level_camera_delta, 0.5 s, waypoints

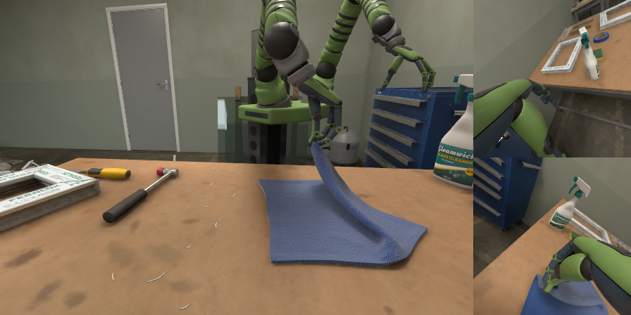R 198 144 607, -6 100 0, 99 6 -11, 1, tips 14 29 146, 24 44 144, 6 46 144. L 609 32 939, 0 100 0, -58 0 81, 118, tips 15 27 141, 23 -110 144, 6 -110 144. Camera 261, -1 29 96, 100 2 0

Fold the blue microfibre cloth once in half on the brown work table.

R426527510501500496499t501516499i497491496m500494497 L500500500500500500500
